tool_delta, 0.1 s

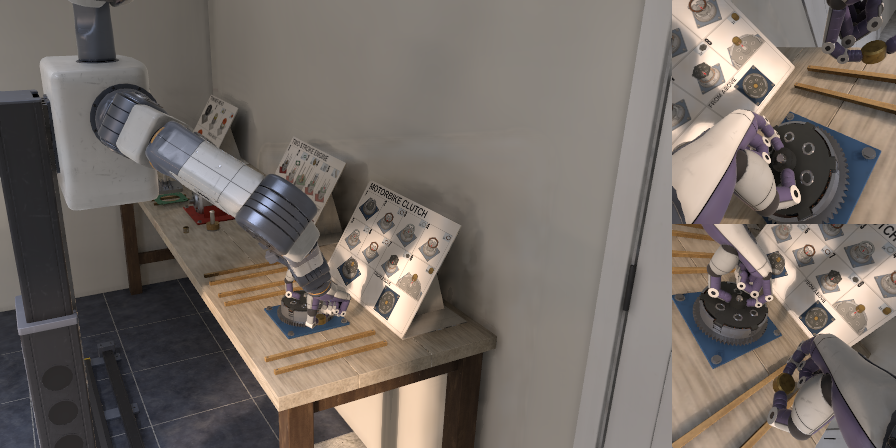R -30 714 1291, -11 99 7, 56 0 83, 11, tips 18 28 107, 18 64 109, 6 45 63, -10 42 56, -22 42 51. L -70 745 1457, -1 99 -15, -100 0 8, 15, tips 17 -26 107, 17 -66 108, 7 -45 63, -10 -42 56, -22 -42 51. Base. Camera 1570, 0 35 94, 100 -1 0

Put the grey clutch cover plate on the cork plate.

R500500500500500500489t500508496i502490495m500499500r500500500l500500500 L499500504500500500485t501492496i502509496m500501500r500500500l500500500 B500500500
